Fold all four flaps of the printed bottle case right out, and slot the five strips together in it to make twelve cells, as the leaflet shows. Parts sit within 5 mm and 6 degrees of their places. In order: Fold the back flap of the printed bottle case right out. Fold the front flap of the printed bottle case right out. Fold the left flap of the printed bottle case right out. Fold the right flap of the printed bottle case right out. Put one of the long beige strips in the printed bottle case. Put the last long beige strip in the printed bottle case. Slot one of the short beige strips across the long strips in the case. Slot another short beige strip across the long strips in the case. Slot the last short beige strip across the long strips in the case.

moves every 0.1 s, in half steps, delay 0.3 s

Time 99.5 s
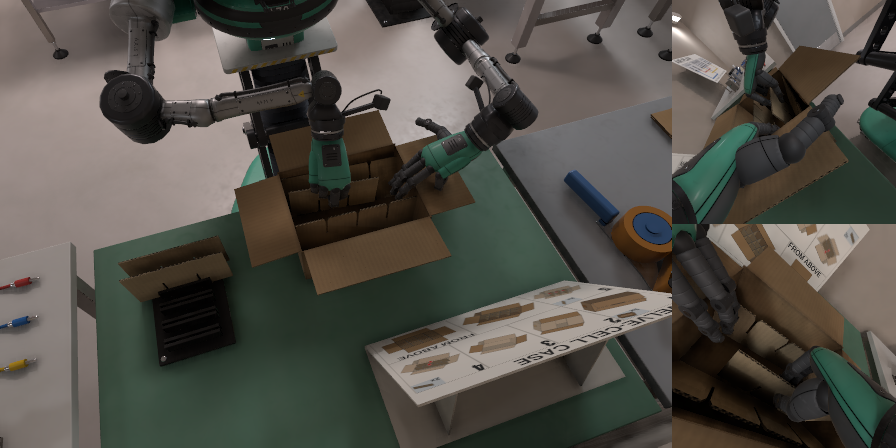C559 R497683381492599510514511402000t515538624i523551625m506552625r490543556l478542551e412637393 L544683388487599495595514529066t615459551i523380617m504377622r486379616l483460555e569660474

R503500484522506503500
R501500486520510502500e508494500
R497502493512510501500
R498500498508510500500
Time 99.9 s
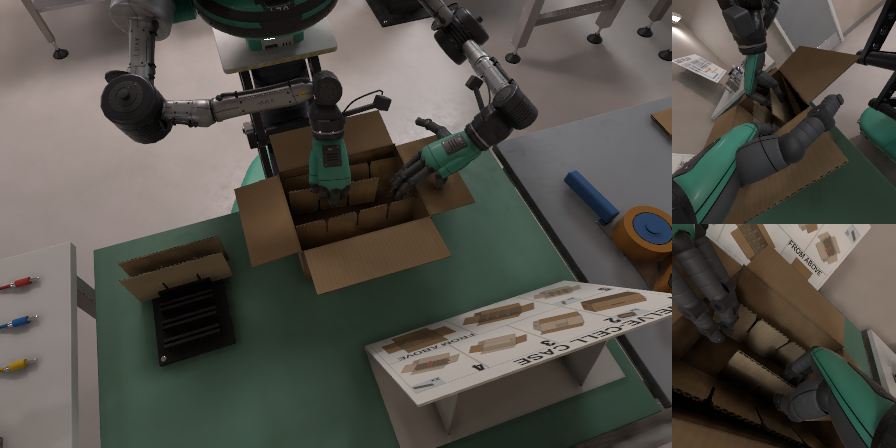C559 R497683380491599513514514402000t515538624i523551625m506552625r490543556l478542551e412637393 L544683388487599495595514529066t615459551i523380617m504377622r486379616l483460555e569660474

R498502502508508502500
R498500500508506502500
R498500500506506501500
R498500500
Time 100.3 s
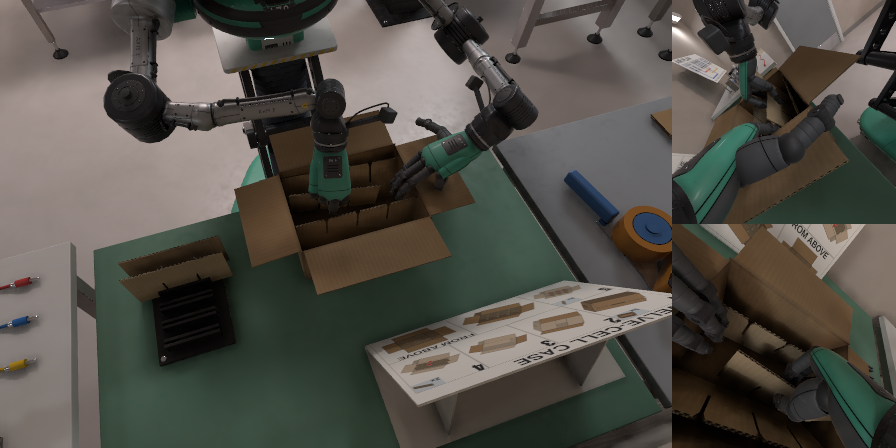C559 R497683379491597524508525403000t515538624i523551625m506552625r490543556l478542551e414636394 L544683388487599495595514529066t615459551i523380617m504377622r486379616l483460555e569659474

hold
hold
R497500503
R496500509
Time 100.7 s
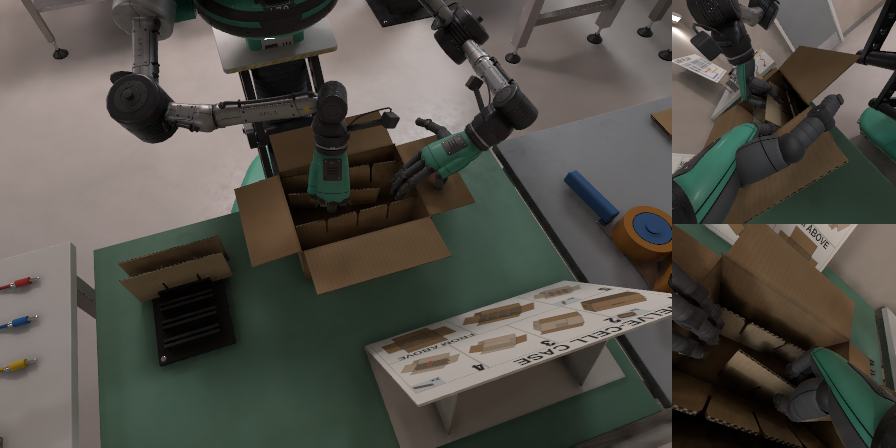C559 R497683379492595529503529404000t515538624i523551625m506552625r490543556l478542551e414637394 L544683388487599495595514529066t615459551i523380617m504377622r486379616l483460555e569659474

R498498510
R498498508
R499498506
R497500503
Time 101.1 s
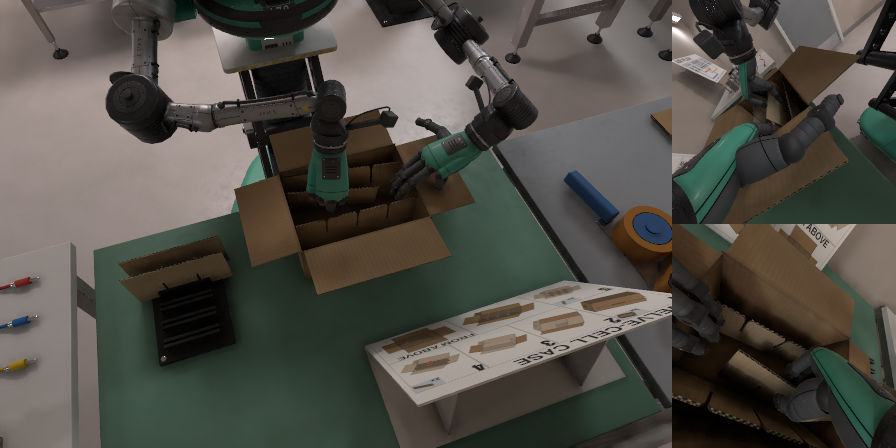C559 R497683380492595529503529404000t515538624i523551625m506552625r490543556l478542551e414637394 L544683388487599495595514529066t615459551i523380617m504377622r486379616l483460555e569659474

R500500502
R500500502
hold
hold
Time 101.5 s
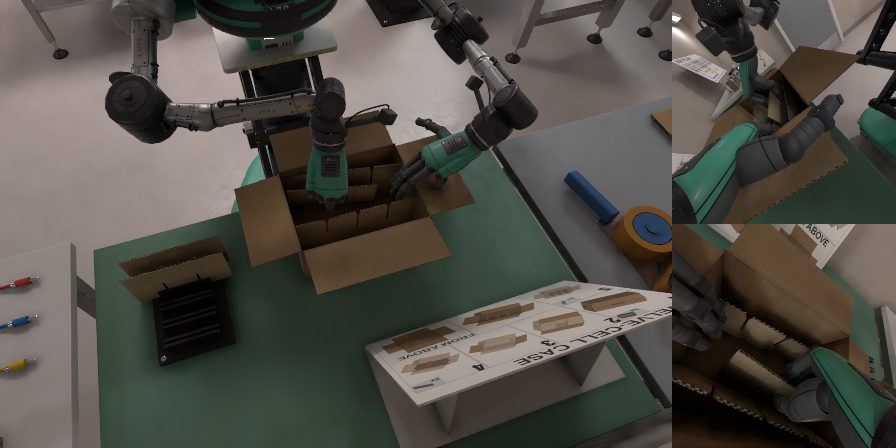C559 R496683381492595529503529404000t515538624i523551625m506552625r490543556l478542551e414637394 L544683388487599495595514529066t615459551i523380617m504377622r486379616l483460555e569659474

R501490496
R504476491
R505456489
R502438490
R503418488e507448487
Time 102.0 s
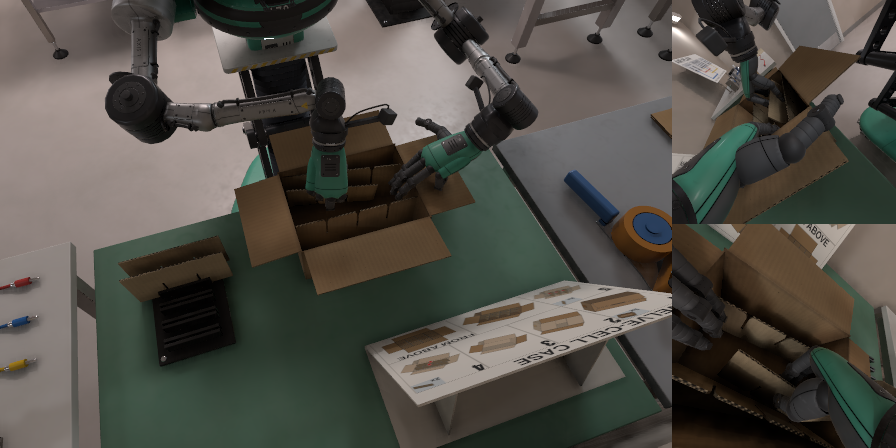C559 R496683381492595529503529404000t515538624i523551625m506552625r490543556l478542551e414637394 L544683388487599495595514529066t615459551i523380617m504377622r486379616l483460555e569659474

R503404488e504416482
R501398486e499398485
R494406480e495410493
R471432463498498500500e474446496
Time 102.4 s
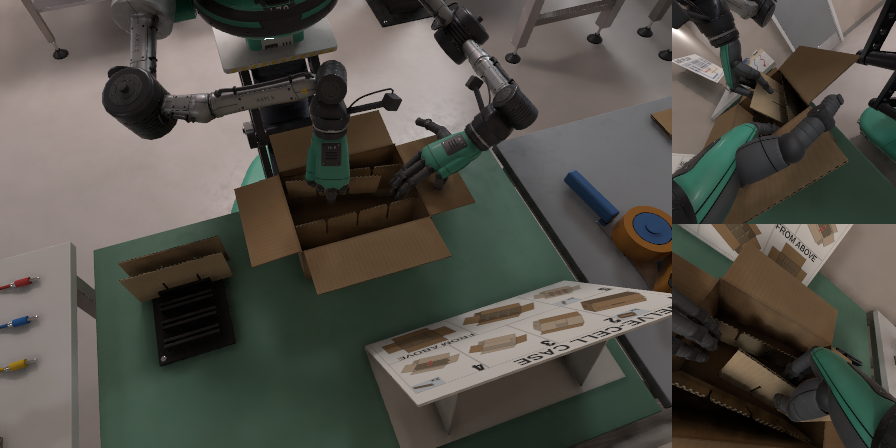C559 R497673379492595529503529404000t515538624i523551625m506552625r490543556l478542551e415631392 L544683388487599495595514529066t615459551i523380617m504377622r486379616l483460555e569659474

R448462446496494499500e449478499
R429486431494492499500
R420496423494492499500
R417502423494492499500
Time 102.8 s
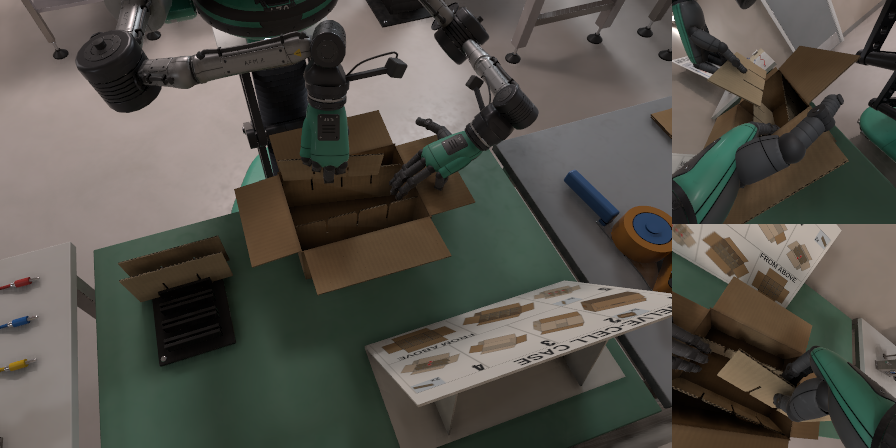C559 R495651374492596528503528404000t515538624i523551625m506552625r490543556l478542551e413613390 L545683388487599495595514529066t615459551i523380617m504377622r486379616l483460555e569660474

R419500423492492498500
R419500423492492498500
R419502423492492498500
R417502423492492498500
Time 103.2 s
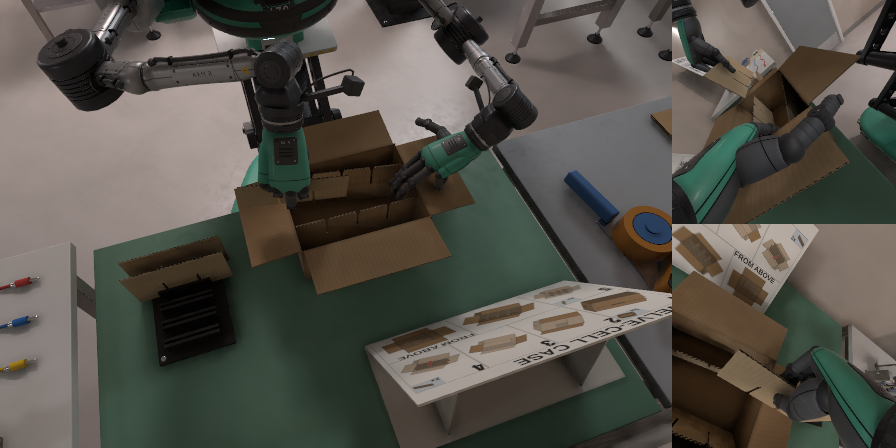C559 R479650358491597524509525404000t515538624i523551625m506552625r490543556l478542551e399613391 L544683388487599495595514529066t615459551i523380617m504377622r486379616l483460555e569659474

R417500423492492498500
R419500423492492498500
R419500423492492498500
R419502423492492498500
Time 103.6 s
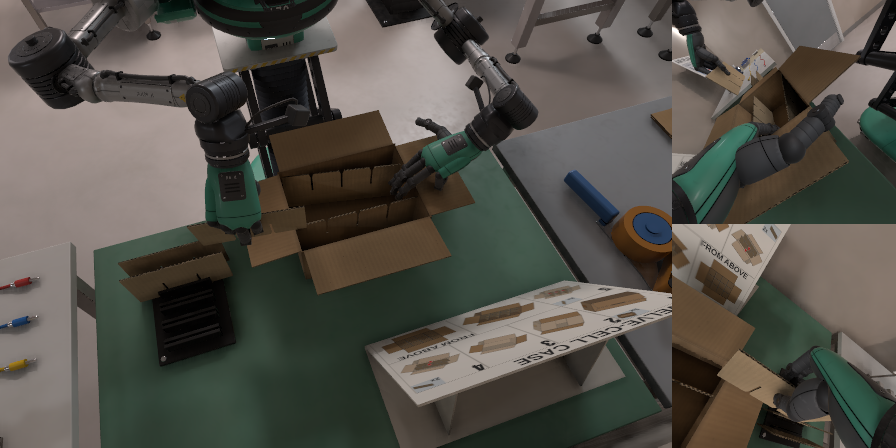C559 R462650341491598518516519403000t515538624i523551625m506552625r490543556l478542551e386615394 L544683388487599495595514529066t615459551i523380617m504377622r486379616l483460555e569659474

R420504425492492498500
R432518436494494499500
R449534452494494499500e489508506
R471560473e491516504
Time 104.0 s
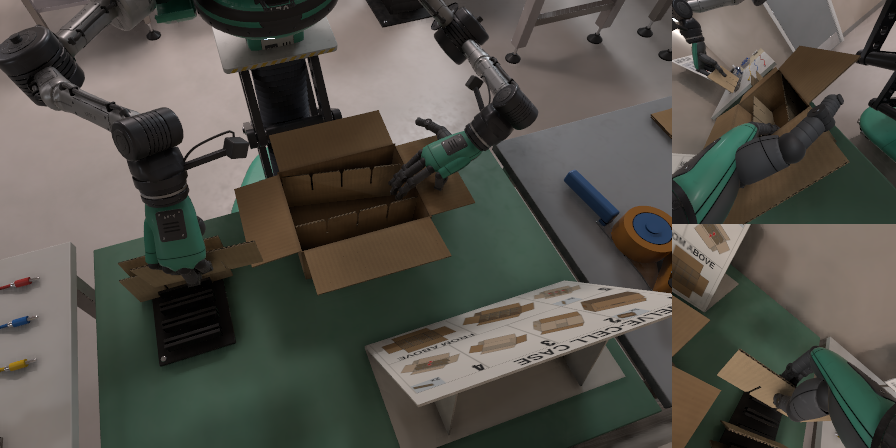C559 R444650324492599513522514403000t515538624i523551625m506552625r490543556l478542551e379616397 L544683388487599495595514529066t615459551i523380617m504377622r486379616l483460555e569659474

R488578489e490526508
R498590500e495530505
R502584502
R502554502
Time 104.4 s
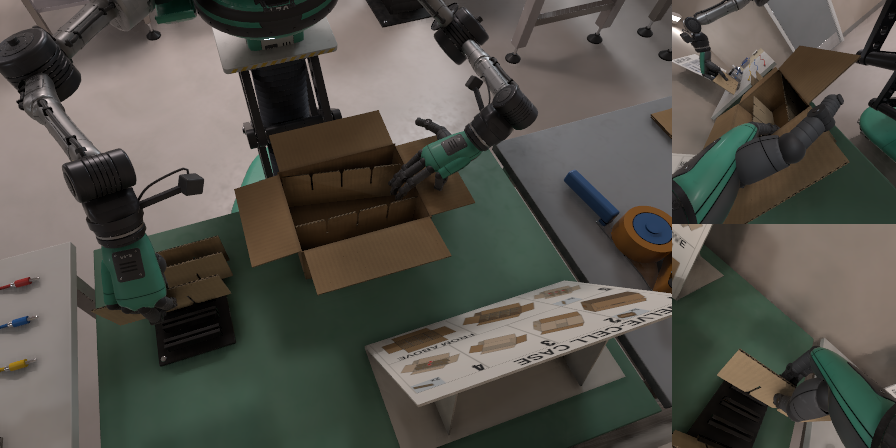C559 R433655313492599509526511404000t515538624i523551625m506552625r490543556l478542551e377619398 L544683388487599495595514529066t615459551i523380617m504377622r486379616l483460555e569660474

R502518502
hold
hold
R502512500498500500500
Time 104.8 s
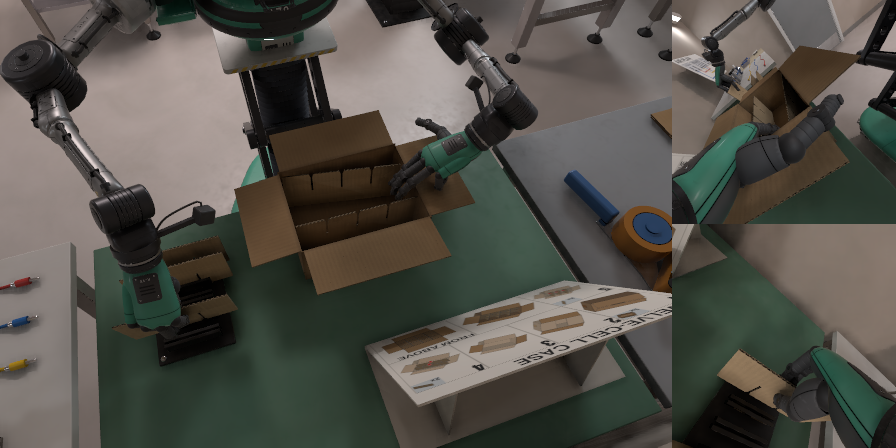C559 R433674313492599509526511404000t515538624i523551625m506552625r490543556l478542551e376624399 L544683388487599495595514529066t615459551i523380617m504377622r486379616l483460555e569660474

R502526498496498499500
R503536497
R501534496
R500530498
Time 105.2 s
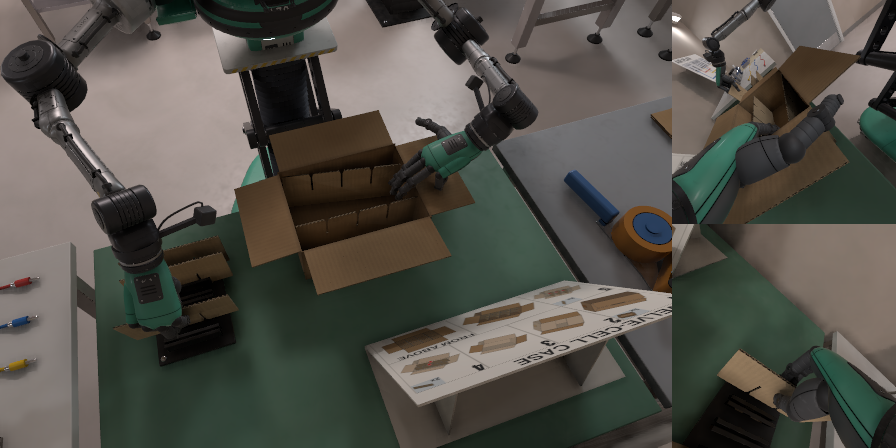C559 R433675313492599508526510404000t515538624i523551625m506552625r490543556l478542551e376625399 L544683388487599495595514529066t615459551i523380617m504377622r486379616l483460555e569660474

R500520500
R500510500
hold
hold
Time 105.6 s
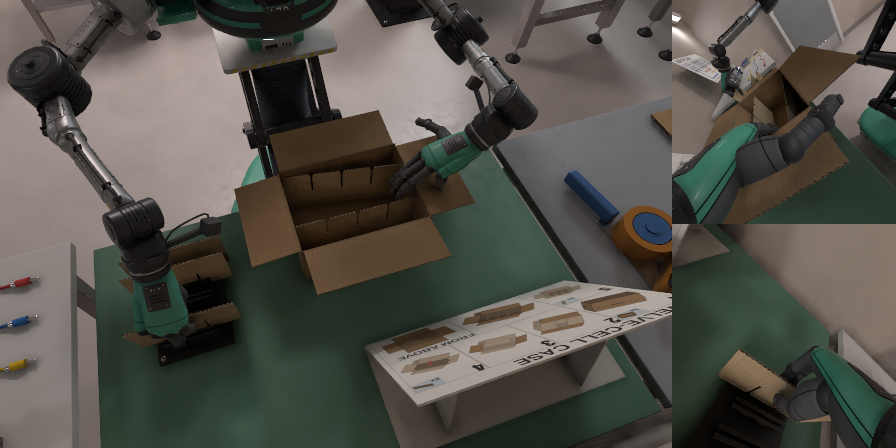C559 R433682312492599507527509404000t515538624i523551625m506552625r490543556l478542551e377627399 L544683388487599495595514529066t615459551i523380617m504377622r486379616l483460555e569660474

R500500502
Rt502508497i499495498m500496497
Rt501503499i500498499m500499499
Rt500499500i500501500m500501500
Rt500499500i500502500m500502500
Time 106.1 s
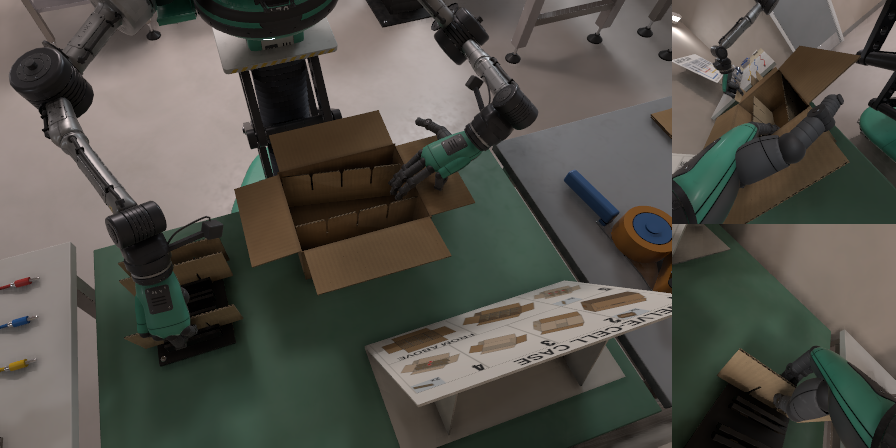C559 R433683312492599507526508404000t515538624i523551625m506552625r490543556l478542551e377628399 L544683388487599495595514529066t615459551i523380617m504377622r486379616l483460555e569660474

Rt500498500i500502500m500502500
Rt500498500i500503500m500503500
Rt500495500i500507500m500506501r500499501l500499501
Rt500495500i500509500m500508501r500499502l501497503
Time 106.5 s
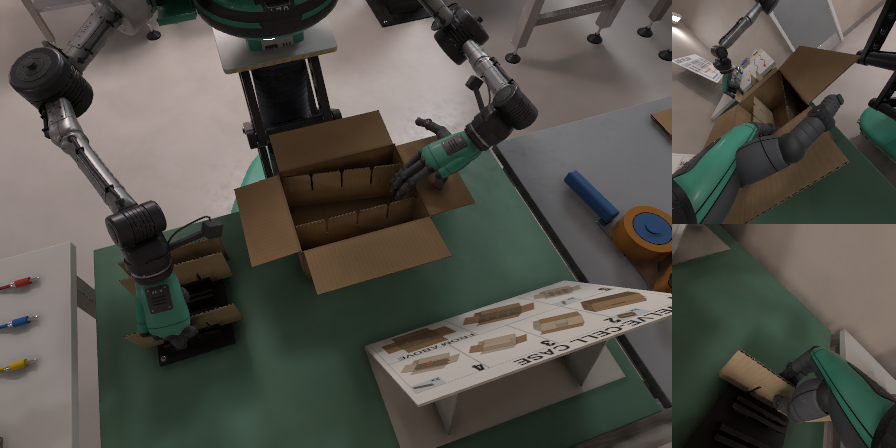C559 R433684312492599507526508404002t515536624i524553625m506554625r490543556l478542551e377628399 L544683388487599495595514529066t615459551i523380617m504377622r486379616l483460555e569660474

Rr500498506l501497504
Rr500499504l500499504
Rr500499507l500500503
Rl500500502
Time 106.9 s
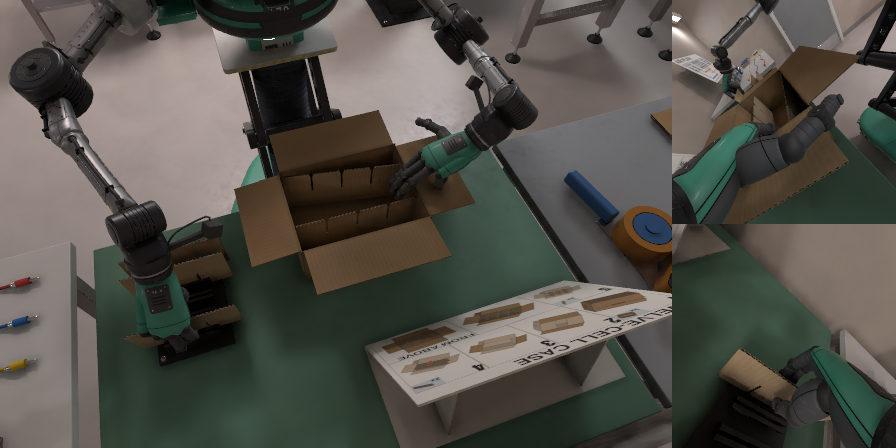C559 R433684312492599507526508404012t514532624i524559625m506559625r490542557l478541552e377628399 L544683388487599495595514529066t615459551i523380617m504377622r486379616l483460555e569660474

Rr500499506
Rr500499505l501500502
hold
Rr499500504
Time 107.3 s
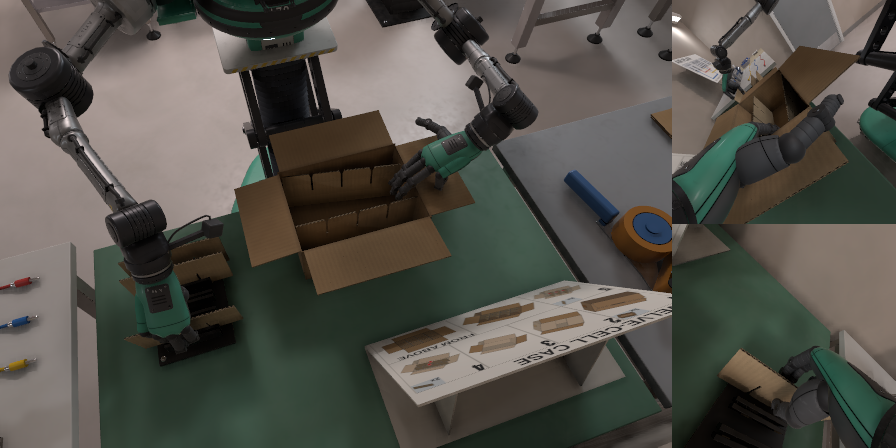C559 R433683312492600506527508404017t515530624i524562625m506563626r490541563l478539556e377628399 L544683388487599495595514529066t615459551i523380617m504377622r486379616l483460555e569660474

Rl500500502
R498504500
R498494498
R499476496
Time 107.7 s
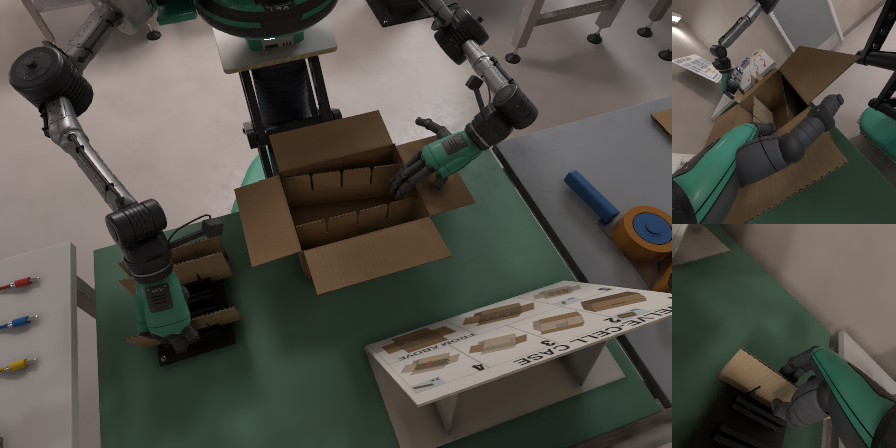C559 R434683312492600506527508404017t515530624i524562625m506563626r490540566l479540558e377628399 L544683388487599495595514529066t615459551i523380617m504377622r486379616l483460555e569660474

R502444492r501500500
R504418491r501500498
R508412492e510464490
R516420501
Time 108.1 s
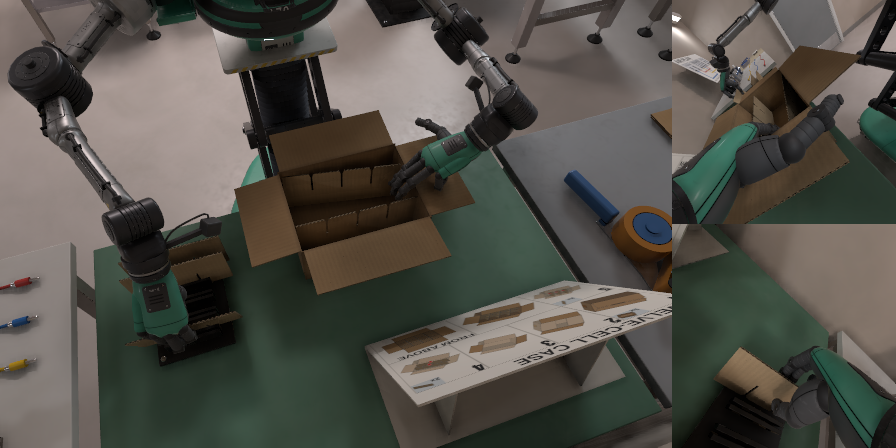C559 R433679311492599507526509404017t515530624i524562625m506563626r489540568l479539560e377627399 L544683388487599495595514529066t615459551i523380617m504377622r486379616l483460555e569660474

R532440521502502500500
R551464546504504499500
R566482565504504499500
R573492577504504499500
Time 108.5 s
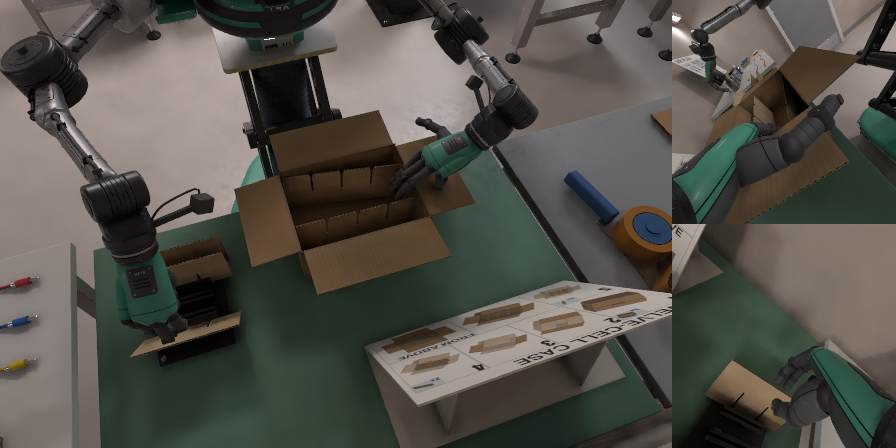C559 R436662311493600507526508404017t515530624i524562625m506563626r490540567l479539560e379621397 L544683388487599495595514529066t615459551i523380617m504377622r486379616l483460555e569659474

R578498583506504499500e511496494
R578498583506504499500
R579500581506504499500
R579500581506504499500
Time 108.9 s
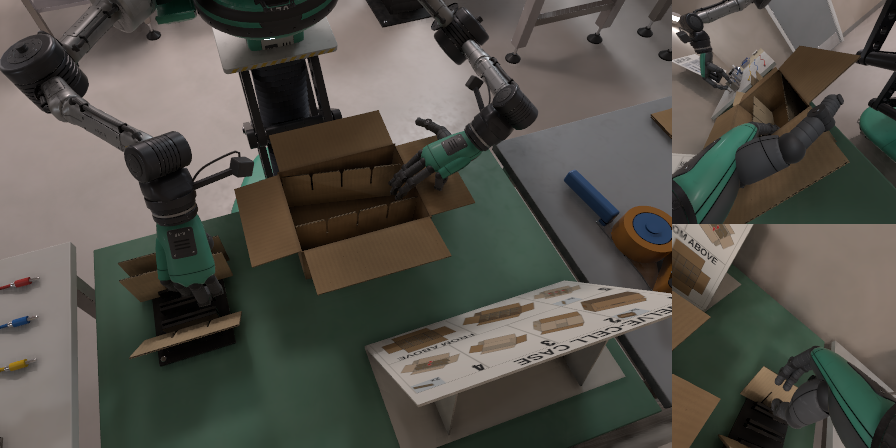C559 R450659326494599510524511403017t515530624i524562625m506563626r490540567l479539560e380620397 L544683388487599495595514529066t615459551i523380617m504377622r486379616l483460555e569660474

R578498583506504499500
R578498583506504499500e544498485
R578498583506504499500e550496486
R578498583506504499500e558498486
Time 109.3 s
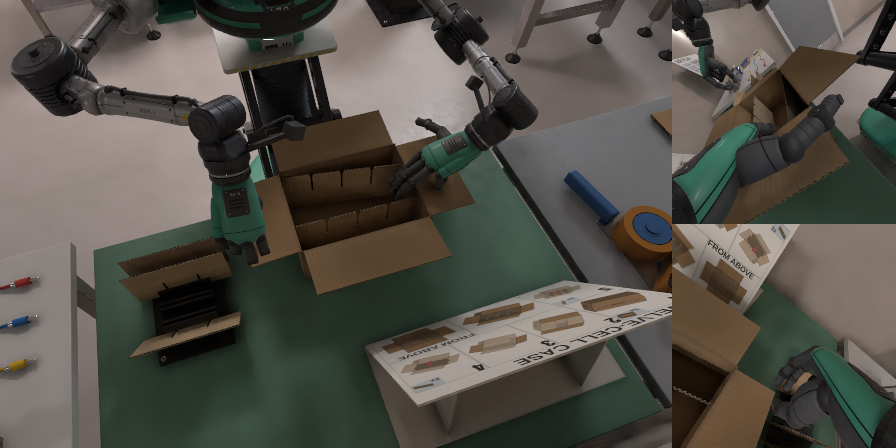C559 R467659343494599514520515403017t515530624i524562625m506563626r490540567l479539560e385620395 L544683388487599495595514529066t615459551i523380617m504377622r486379616l483460555e569660474

R578498583506504499500e564500487
R576500582506504499500e566502490
R577498580504504499500e571502493
R577500580504504499500e577502496
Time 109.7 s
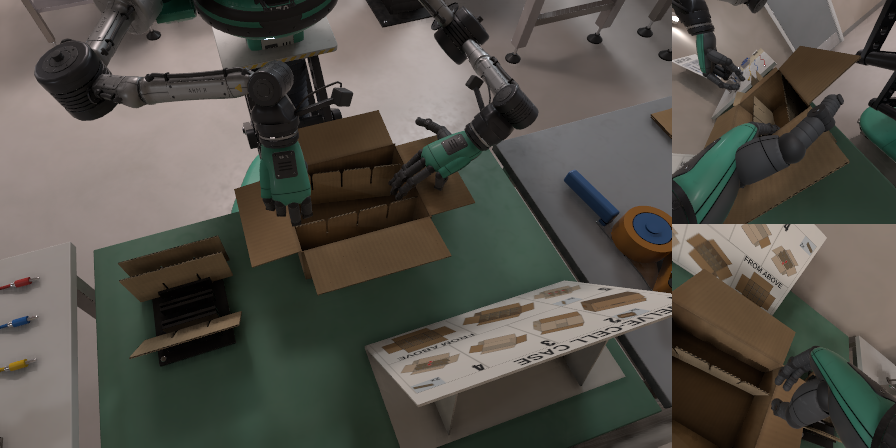C559 R481658359495598517518518403017t515530624i524562625m506563626r490540567l479539560e395619392 L544683388487599495595513529066t615459551i523380617m504377622r486379616l483460555e569659474

R576500582506504499500e580502501
R573502577506504499500e576502506
R559518560504504499500
R537536539504502499500
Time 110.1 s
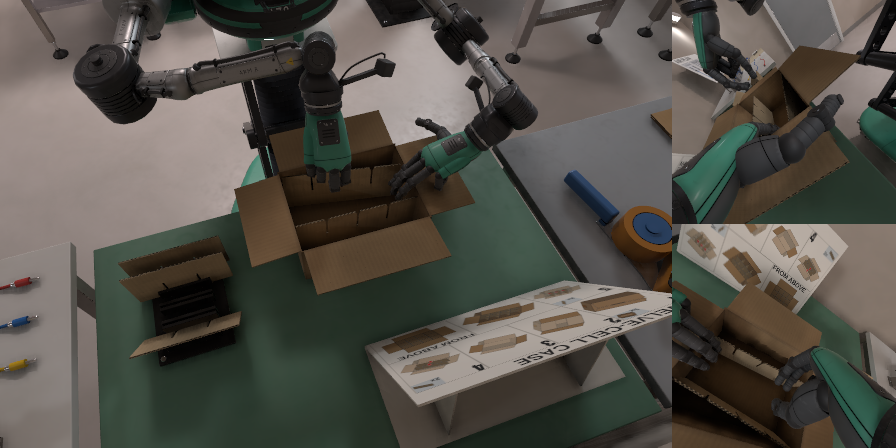C559 R500659379496598521515522403017t515530624i524562625m506563626r490540567l479539560e411620390 L544684388487599495595513529066t615459551i523380617m504377622r486379616l483460555e569660474

R516552520506500499500
R505558507506500499500
R500540500
hold
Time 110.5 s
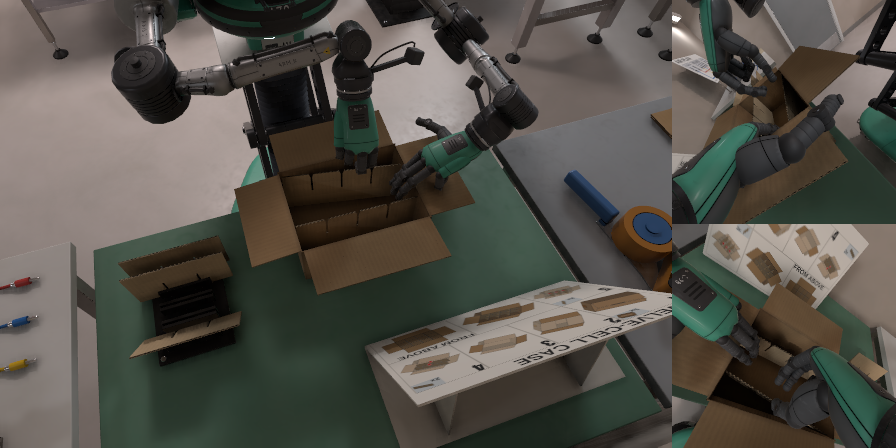C559 R511664390497597525513525404017t515530624i524562625m506563626r490540567l479539560e424622392 L544683388487599495595514529066t615459551i523380617m504377622r486379616l483460555e569659474

hold
hold
R499510504
R501522506500502500500
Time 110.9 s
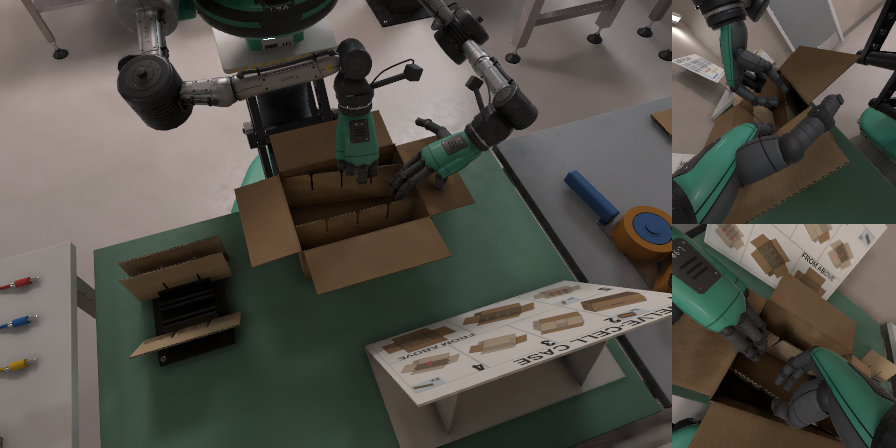C559 R511671390497596527512527405017t515530624i524562625m506563626r490540567l479539560e424626392 L544683388487599495595514529066t615459551i523380617m504377622r486379616l483460555e569659474

R501526506
R500522502
R500518500496500499500
R500514498492500498500
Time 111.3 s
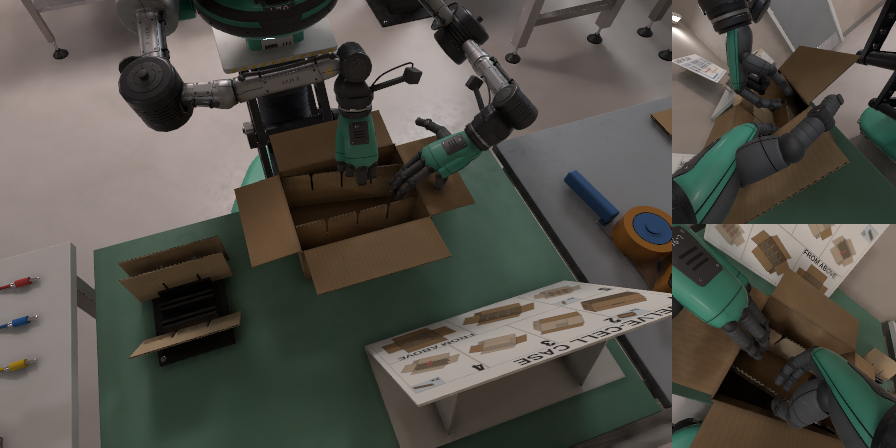C559 R511673391497596527512527405017t515530624i524562625m506563626r490540567l479539560e424627392 L544683388487599495595514529066t615459551i523380617m504377622r486379616l483460555e569659474

R500508498486500499500e500494498
R499506496484500499500e500490498
R501504496482500498500
R501502496482500498500
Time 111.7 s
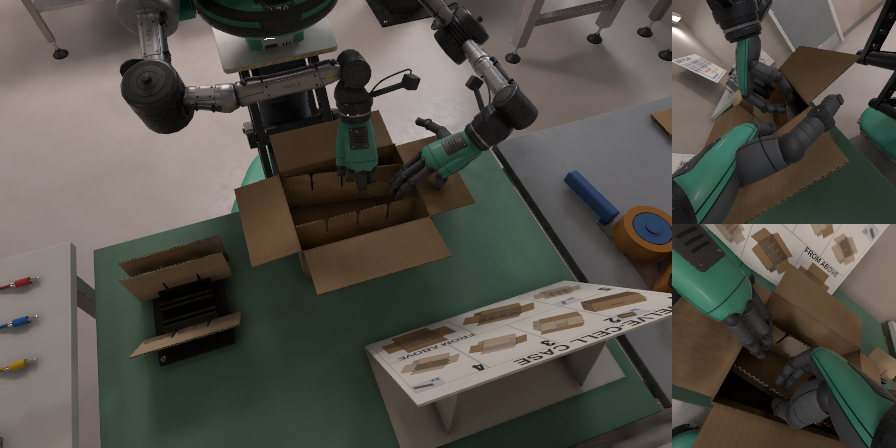C559 R511677391498597523512524404017t515530624i524562625m506563626r490540567l479539560e424629393 L544683388487599495595514529066t615459551i523380617m504377622r486379616l483460555e569659474

R500502498482500498500
R500500500486500497500
R500498500492500498500
hold
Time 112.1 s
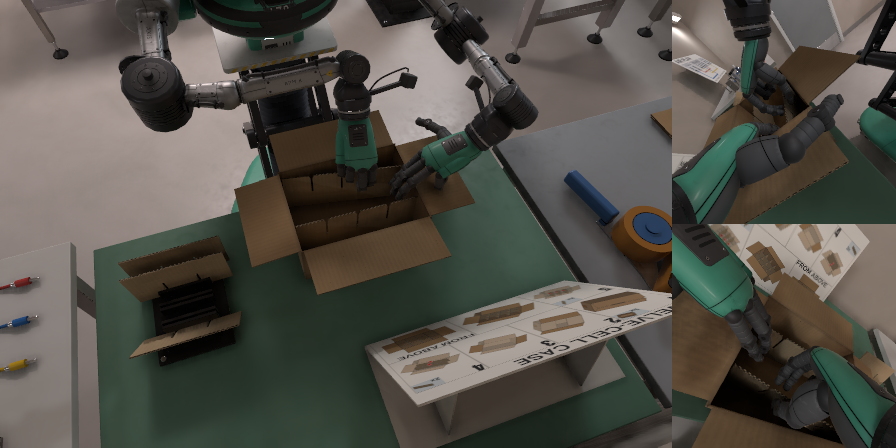C559 R511678389499599510512510401017t515530624i524562625m506563626r490540567l479539560e424628393 L544683388487599495595514529066t615459551i523380617m504377622r486379616l483460555e569659474

hold
hold
R500500500
Rt500505500i500495500m500494500
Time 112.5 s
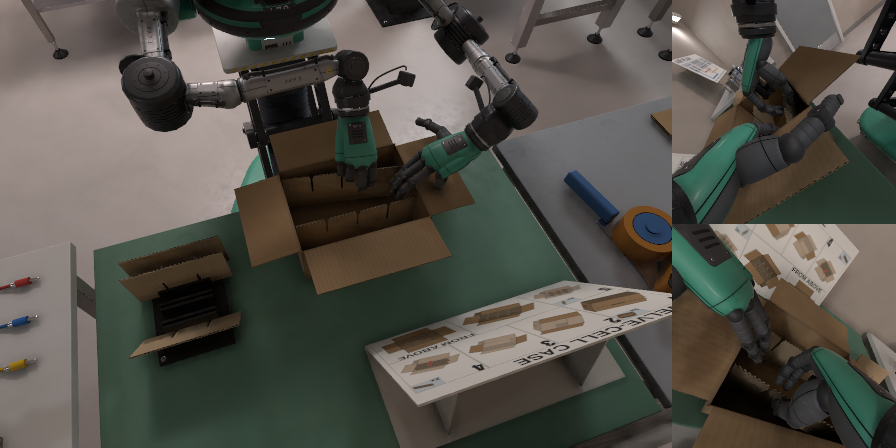C559 R511678389500600505512505401017t515530624i524562625m506563626r490540567l479539560e424627393 L544683388487599495595514529066t615459551i523380617m504377622r486379616l483460555e569659474

hold
Rt500505500i500495500m500494500
Rt500505500i500495500m500494499
Rt500505500i500495500m500494500
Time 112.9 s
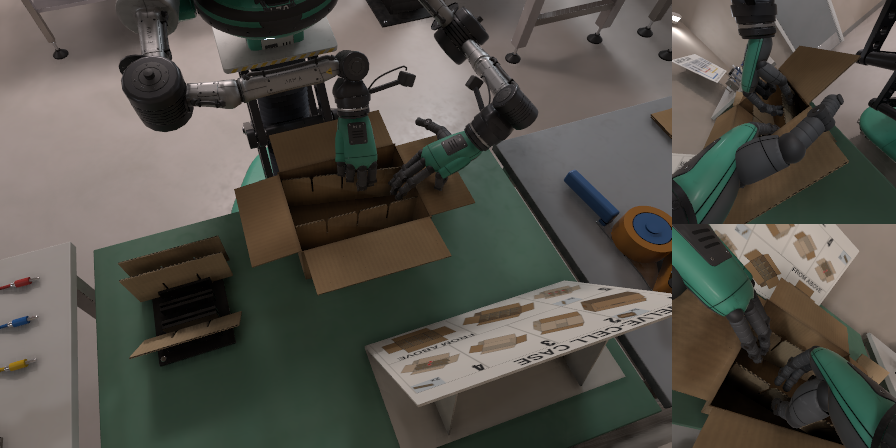C559 R511678389500600505512505401013t515532624i524560625m506560626r490540567l479539560e424627393 L544683388487599495595514529066t615459551i523380617m504377622r486379616l483460555e569659474

Rt500505500i500495500m500495500
Rt500501500i500497500m500499500
Rt501505498i499498499m500498498r500500499l500500499
Rt501510496i499497498m500496497r500500497l500500497
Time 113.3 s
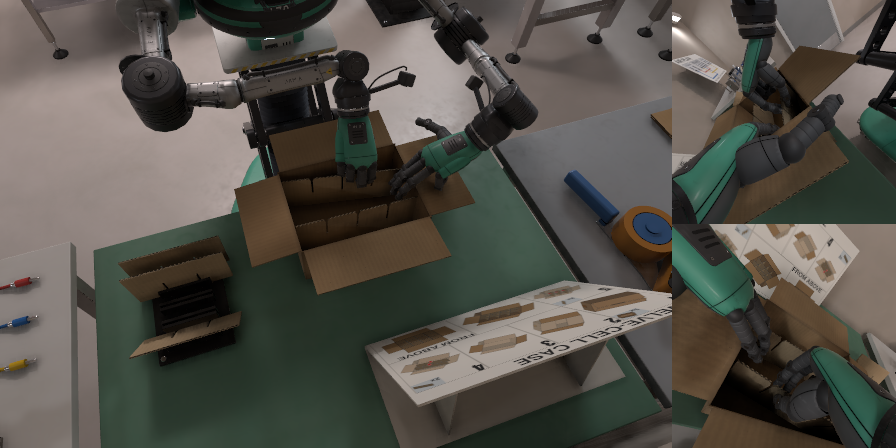C559 R511678389500600505512505401001t515537625i524554626m506553626r490540567l479539560e424627393 L544683388487599495595514529066t615459551i523380617m504377622r486379616l483460555e569659474

Rt502512496i499496498m500495497l501500497
R500498500500498500500t501511496i499496498r500500497
R500496500500496500500i499495498m499494497r500500497l501501498
R500494498496492499500l500500498
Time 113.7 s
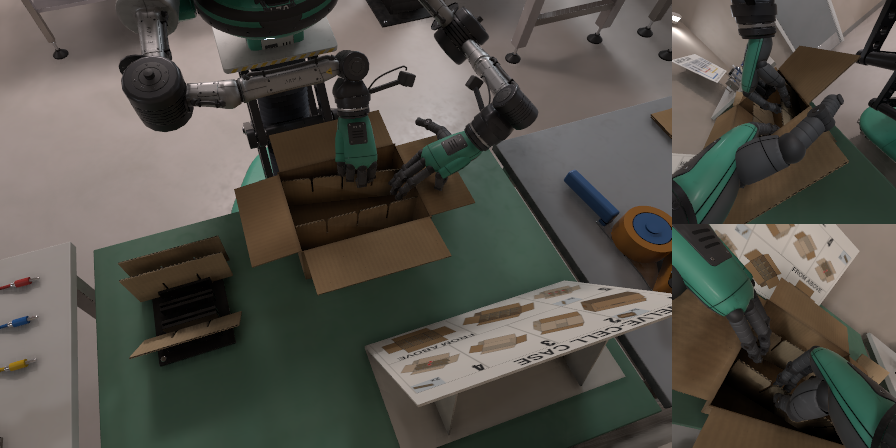C559 R511678389500600505512505401000t515539624i524553625m506553625r490540565l478540558e424627393 L544683388487599495595514529066t615459551i523380617m504377622r486379616l483460555e569659474

R501492496493488496500r500500497l500500498
R501494496491490496500m500494497r500500497l500500498
hold
R500498500498498500500r500501497l500501498
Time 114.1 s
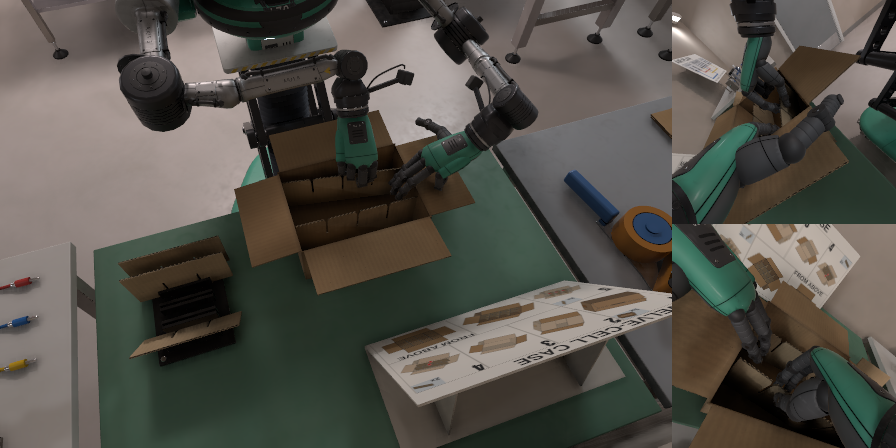C559 R512678389500600504515504401000t515539624i524553625m506553625r491540562l479540555e424627392 L544683388487599495595514529066t615459551i523380617m504377622r486379616l483460555e569659474

hold
hold
R503498495500494500500r499501499l500501498
R506498489500486500500
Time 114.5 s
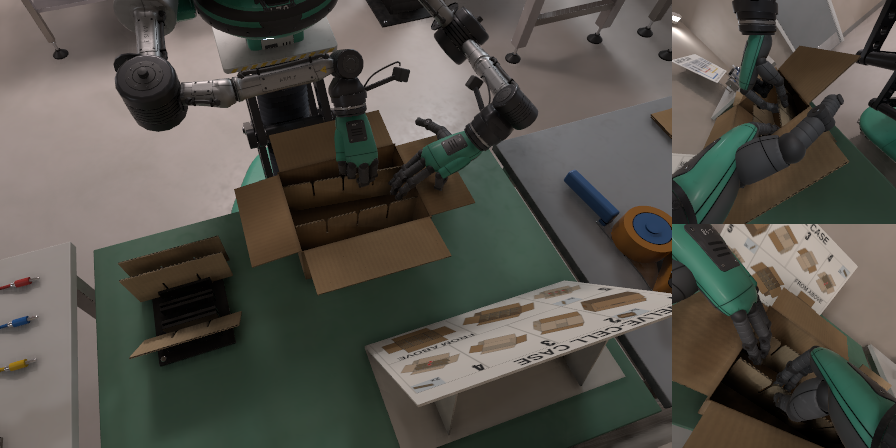C559 R512677388501600500520500402000t515539624i524553625m506553625r491540558l479541553e422627392 L544683388487599495595514529066t615459551i523380617m504377622r486379616l483460555e569659474

R505498485500484500500
R505500485500486500500r500501499
R505500489500490500500
R504502491500494500500
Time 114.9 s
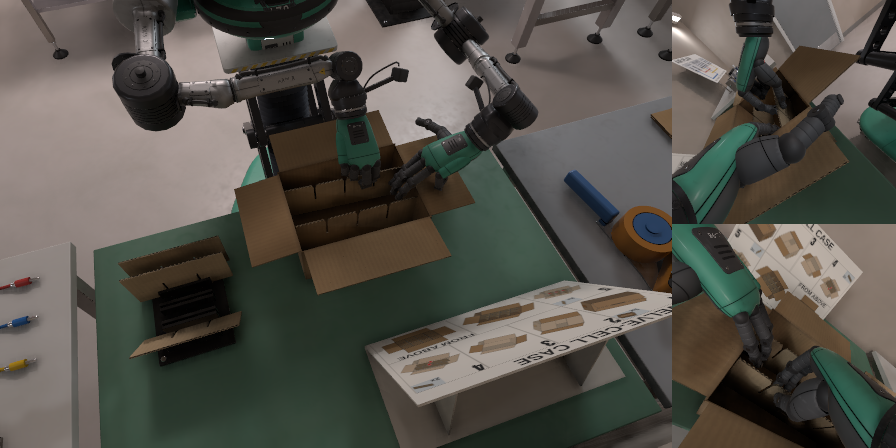C559 R513677386501600500526500404000t515539624i524553625m506553625r490541557l478542551e421626392 L544683388487599495595514529066t615459551i523380617m504377622r486379616l483460555e569659474

R501502494
R500504498
R500506500
R500506500
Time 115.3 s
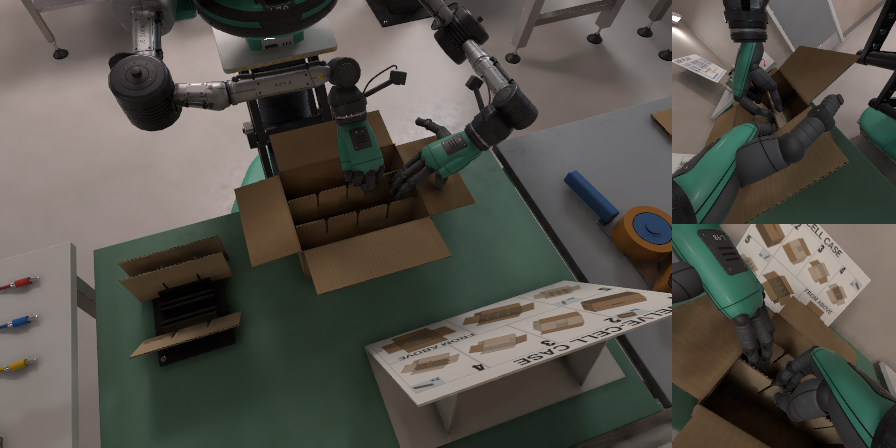C559 R514677384501600500532500405000t515539624i524553625m506553625r490542556l478542551e420626392 L544683388487599495595514529066t615459551i523380617m504377622r486379616l483460555e569659474

R500504500
hold
hold
Rt501508498i499497499m499495498r500501500
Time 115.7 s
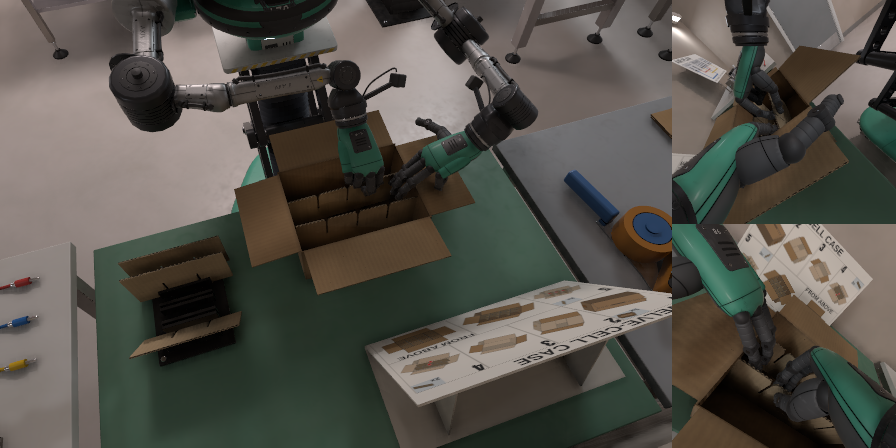C559 R514678384501600500532500405000t515539624i524553625m506553625r490542556l478542551e420627392 L544683388487599495595514529066t615459551i523380617m504377622r486379616l483460555e569659474

Rt500503499i500499499m500498499
Rt500499500i500501500m500501500r500499500
Rt500499500i500501500r500499500
Rt500498500i500502500m500502500
Rt500498500i500503500m500503500
Rt500494500i500506500m500507500r500500501l500499501
Rt500495500i500506500m500507500r500498503
Rt500497500r500499506l500499504
Rl500499503
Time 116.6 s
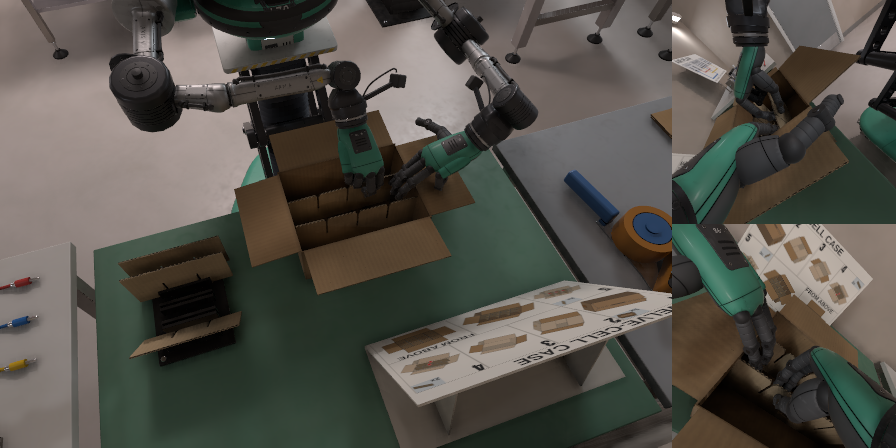C559 R514678384501600500532500405004t515537624i524555625m506555625r490542556l478542551e420627392 L544683388487599495595514529066t615459551i523380617m504377622r486379616l483460555e569659474

Rr500500503l501499506
Rr500500502
Rr500500502l501499504
Rr500500502l500500502
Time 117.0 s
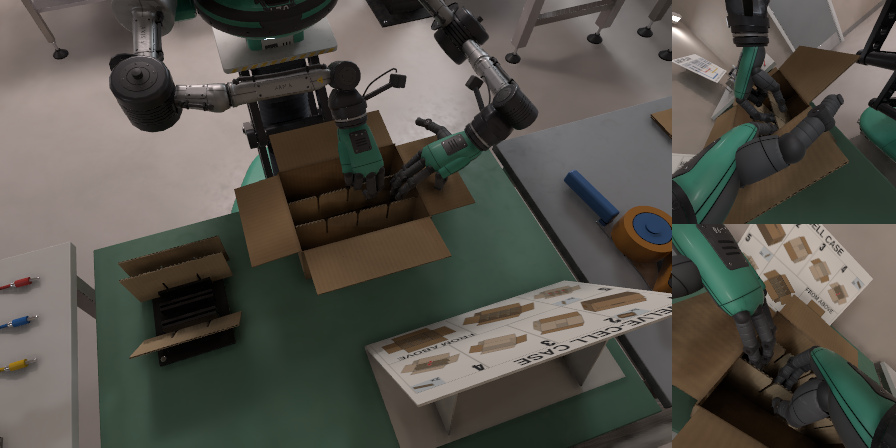C559 R514678384501600500532500405014t515532624i524561625m506562625r490540561l478540554e420627392 L544683388487599495595514529066t615459551i523380617m504377622r486379616l483460555e569659474

Rr500500502
R500498500r500500502l500500501
R500488500
R500472500e501482496
R500444500e501468494
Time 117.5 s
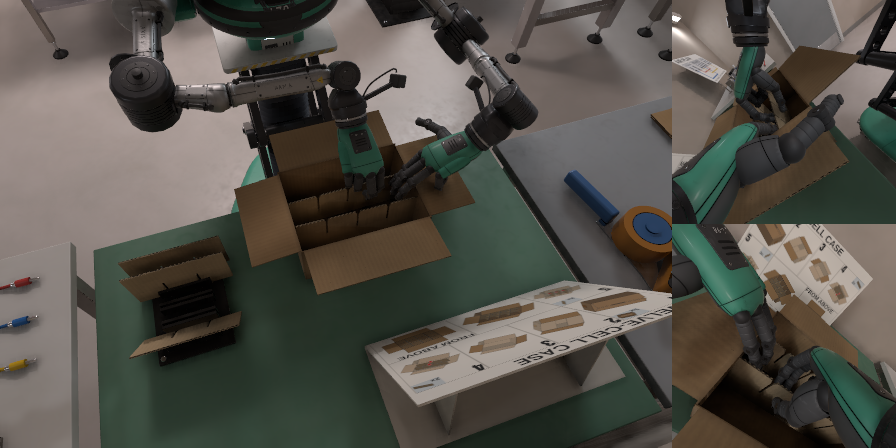C559 R514678384501600500532500405014t515532624i524561625m506562625r490540564l479539559e420627392 L544683388487599495595514529066t615459551i523380617m504377622r486379616l483460555e569659474

R498424498
R486424487
R471442473
R449466452502500500500
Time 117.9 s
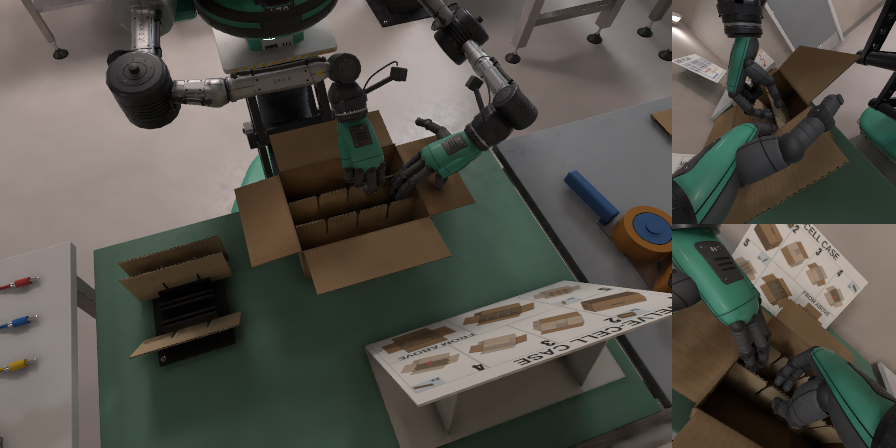C559 R514672384501600500532500405014t515532624i524561625m506562625r490540566l479539560e420623391 L544684388487599495595514529066t615459551i523380617m504377622r486379616l483460555e569660474

R430486434503500503500
R420498423e420494503
R419500423502502500500e421494507
R418500425502502500500e426498511
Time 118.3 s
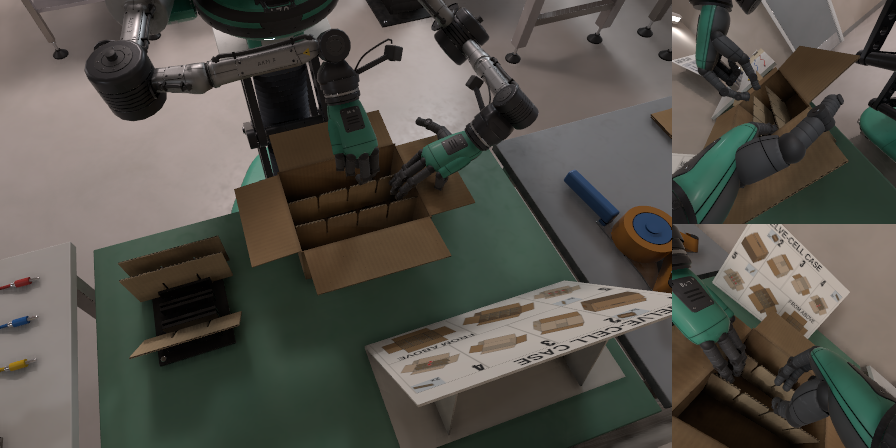C559 R508660378501600501532500405014t515532624i524561625m506562625r490540566l479539560e413618390 L544683388487599495595514529066t615459551i523380617m504377622r486379616l483460555e569660474

R420502425e432502514
R420500423502502500500e437500515
R419498423e445498517
R419500423502502502500
